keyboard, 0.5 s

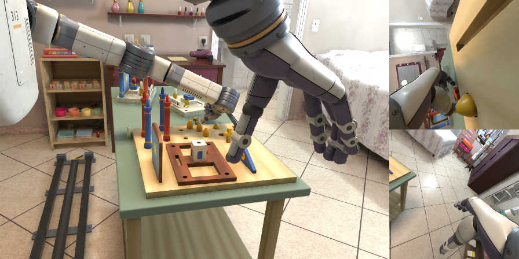R 110 153 324, 0 100 0, 97 0 26, 96, tips 15 -12 123, 21 106 124, 4 106 125, -13 107 122, -28 104 102. L 54 426 1148, -67 63 39, -51 -1 -86, 32, tips 15 -15 125, 15 -79 126, 7 -44 74, -10 -40 66, -21 -39 59. Base. Camera 439, 2 38 93, 100 -5 0

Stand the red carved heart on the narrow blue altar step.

L> d1 s2 e3 x7 thumb 0 -4 0 index 0 5 0
